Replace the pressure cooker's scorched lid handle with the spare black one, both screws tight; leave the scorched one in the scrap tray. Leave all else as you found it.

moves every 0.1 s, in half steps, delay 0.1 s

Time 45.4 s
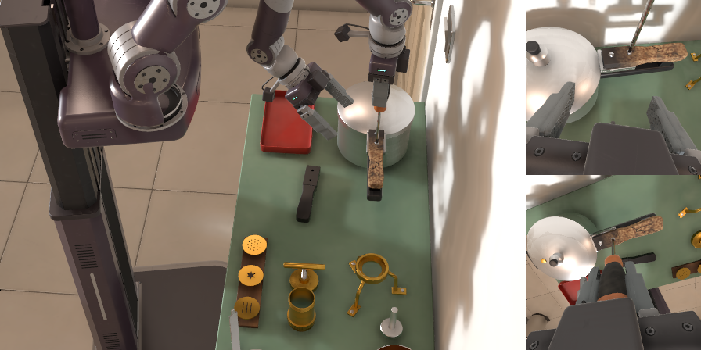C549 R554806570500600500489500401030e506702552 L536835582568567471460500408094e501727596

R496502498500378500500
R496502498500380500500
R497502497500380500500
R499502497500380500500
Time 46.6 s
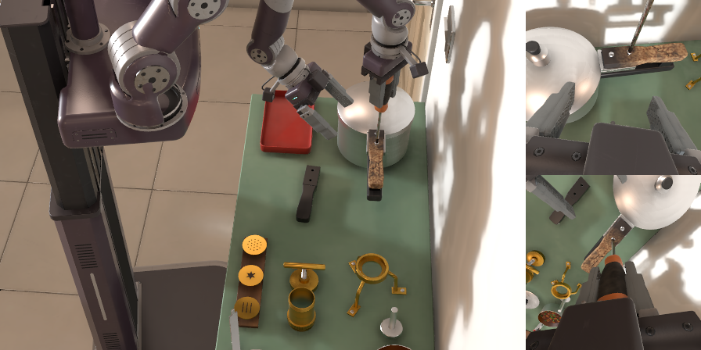C549 R555806570500600500565500576030e506702552 L536835582568567471460500408094e501727596

hold
hold
R498494499
R497486501500506500500
R496486500498548499500
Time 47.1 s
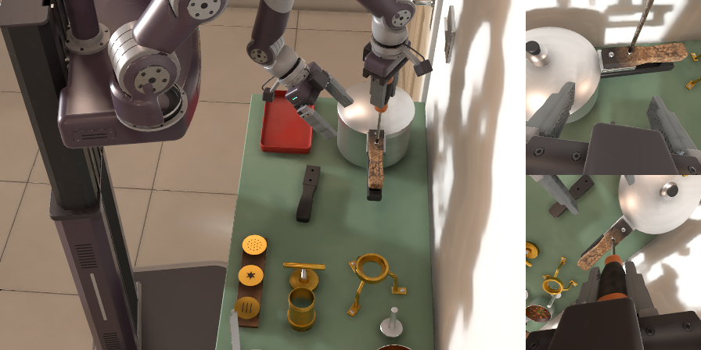C549 R555806569500600500561500579030e506702552 L536835582568567471460500408094e501727596

R494492499498592499500
R494498499500614500500
R496498500500616500500
R496498500500618500500
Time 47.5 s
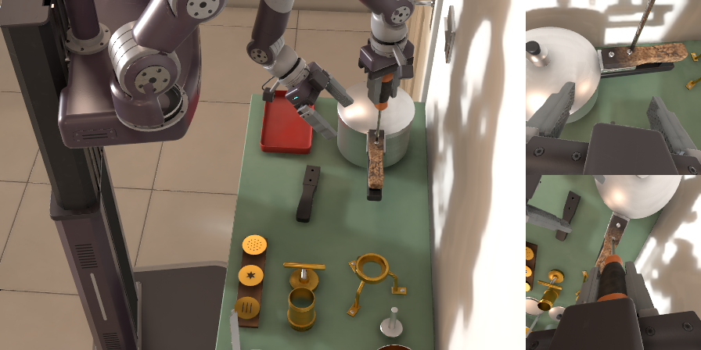C549 R554804569500600500593500536030e505701552 L536835582568567471460500408094e501727596

R497498503500618500500
R497498503500618500500
R495498502500618500500
R495498502501618498500
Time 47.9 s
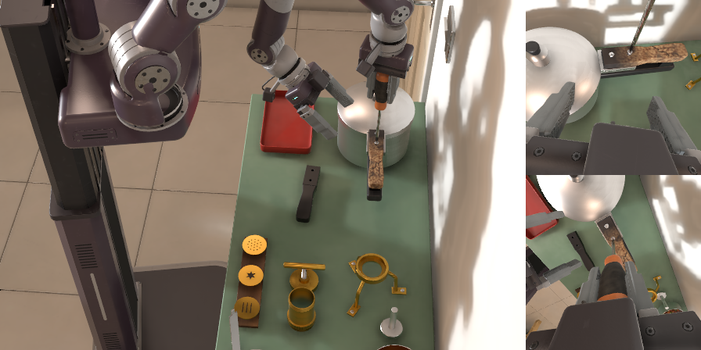C549 R554804570500600500587500452030e505701552 L536835582568567471460500408094e501727596

R497496503501620498500
R497496503500618500500
R499498502500618500500
R499500502500618500500
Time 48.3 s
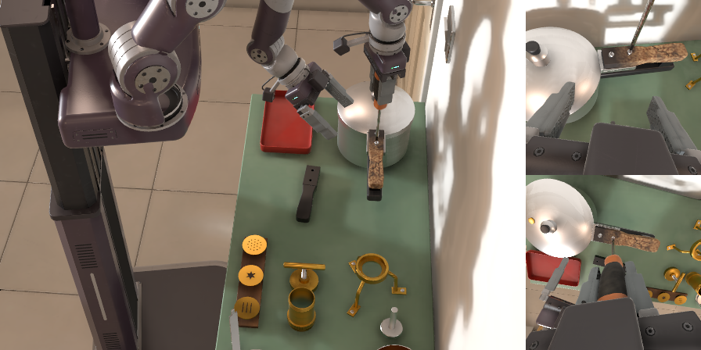C549 R554804570500600500520500402030e505700552 L536835582568567471460500408094e501727596

R499498502500620500500
R499496502501618498500
R499498502501616498500
R499498502500618500500
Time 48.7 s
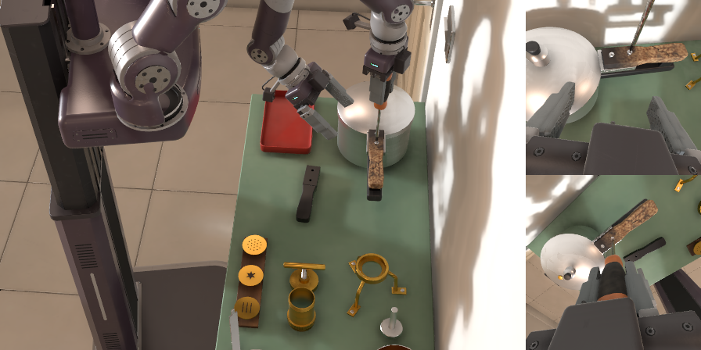C549 R554804571500600500438500422030e505701552 L536835582568567471460500408094e501727596

R500498500500618500500
R500498500501620498500
R501498498501620498500
R501498498500618500500
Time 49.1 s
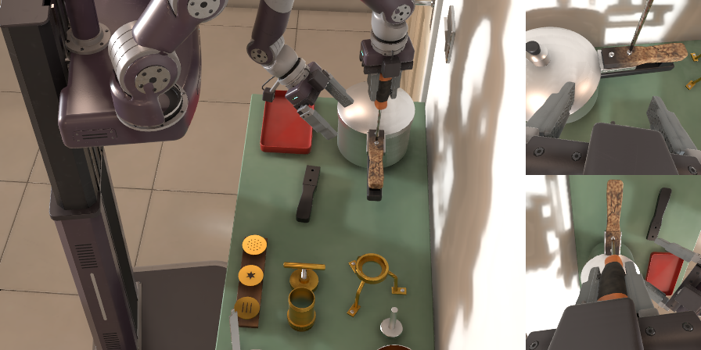C549 R554804571500600500400500497030e505701552 L536835582568567471460500408094e501727596

R498498499500610500500
R498506499498572499500
R497512501498518499500
R497508501500456500500
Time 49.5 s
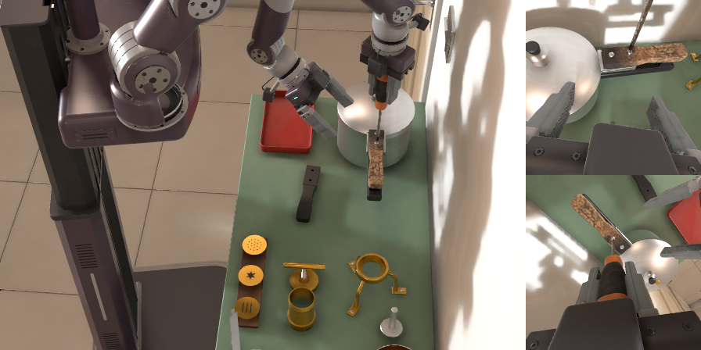C549 R555805570500600500424500565030e506702552 L536835582568567471460500408094e501727596

R497502501500408500500
R496500500500386500500
R495500502500382500500
R496502500500380500500
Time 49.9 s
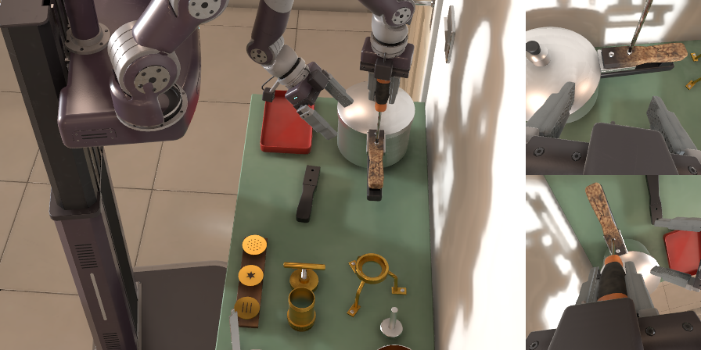C549 R555806571500600500401500517030e506702552 L536835582568567471460500408094e501727596

R496502500500380500500
R496502500502380501500
R496502500500380500500
R494502498500378500500
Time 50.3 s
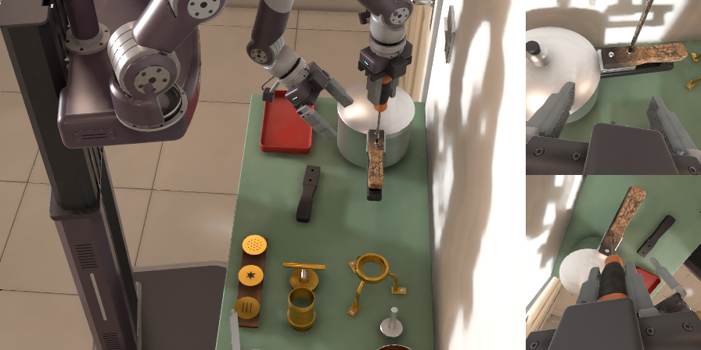C549 R554806571500600500423500436030e506702552 L536835581568567471460500408094e501727596

R494502498500380500500
R496502498499382502500
R496502498499380502500
R496502498500380500500
